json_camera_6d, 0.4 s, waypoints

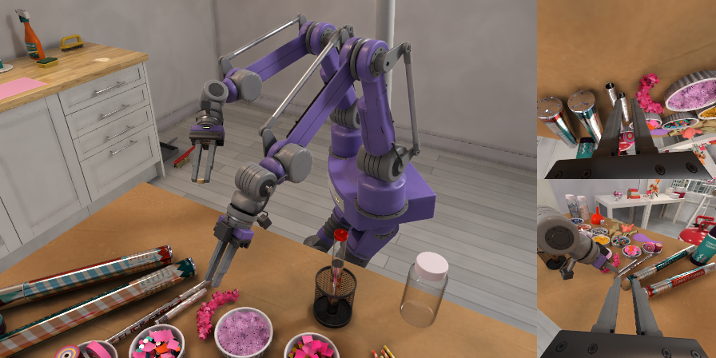R -161 -5 952, -6 89 -45, -100 -4 7, 19. L -123 221 887, -40 91 13, 69 40 -61, 15. Camera 712, -1 -84 -55
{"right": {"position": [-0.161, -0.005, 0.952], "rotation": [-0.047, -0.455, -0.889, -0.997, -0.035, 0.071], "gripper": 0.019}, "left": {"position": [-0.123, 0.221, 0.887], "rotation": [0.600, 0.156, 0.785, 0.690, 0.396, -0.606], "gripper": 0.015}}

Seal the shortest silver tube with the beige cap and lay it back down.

{"right": {"position": [-0.161, -0.005, 0.952], "rotation": [-0.047, -0.455, -0.889, -0.997, -0.035, 0.071], "gripper": 0.000}, "left": {"position": [-0.124, 0.241, 0.901], "rotation": [0.600, 0.154, 0.785, 0.690, 0.396, -0.606], "gripper": 0.022}}
